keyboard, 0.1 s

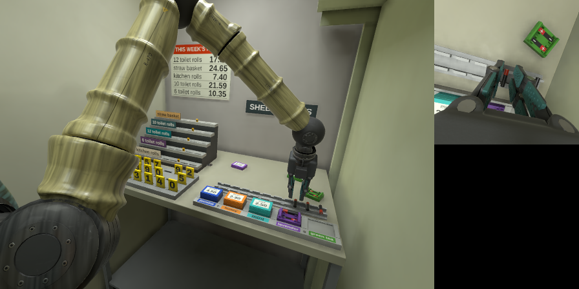R 292 349 606, 11 97 23, 92 -1 -40, 22. Camera 1249, 1 30 95, 100 -4 0

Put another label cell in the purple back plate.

> d2 f8 w1
